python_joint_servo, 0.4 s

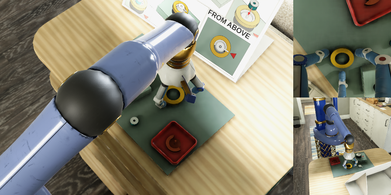R joints 35 49 28 80 -25 58 -107, 583 -168 26, 0 0 -100, -27 96 0, 69, tips 0 -42 145, 36 21 145, -37 22 145. Torso joints 485. Base. Camera 84 -344 933, 44 22 -87, 45 -89 0
arm.servo_j([0.614, 0.853, 0.495, 1.393, -0.440, 1.010, -1.867])
arm.gripper.move(0.069)
arm.move_thumb(0.000, -0.042, 0.145)
arm.move_index(0.036, 0.021, 0.145)
arm.move_middle(-0.037, 0.022, 0.145)
torso.move(0.485)
base.move(0.000, 0.000, 0.000)

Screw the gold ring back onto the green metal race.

arm.servo_j([0.609, 0.872, 0.485, 1.404, -0.449, 0.979, -1.859])
arm.gripper.move(0.054)
arm.move_thumb(0.000, -0.035, 0.135)
arm.move_index(0.030, 0.017, 0.135)
arm.move_middle(-0.030, 0.017, 0.135)
